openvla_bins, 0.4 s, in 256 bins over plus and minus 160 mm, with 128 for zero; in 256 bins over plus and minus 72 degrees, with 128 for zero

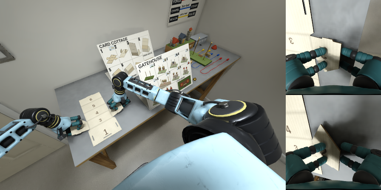R -158 79 706, -19 72 66, 80 -27 53, 30, tips 19 -23 109, 19 23 109, -19 23 109, -19 -23 109. L -379 195 613, 21 50 84, -80 59 -15, 29, tips 19 23 110, 19 -22 109, -19 -22 109, -19 23 110. Base. Camera 609, 0 -62 -78

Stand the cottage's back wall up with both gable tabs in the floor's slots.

112 122 106 127 134 124 68 128 128 128 128 128 128 128 128 128 128 128 128 142 105 118 125 124 131 66 128 128 128 128 128 128 128 128 128 128 128 128 128 128 128
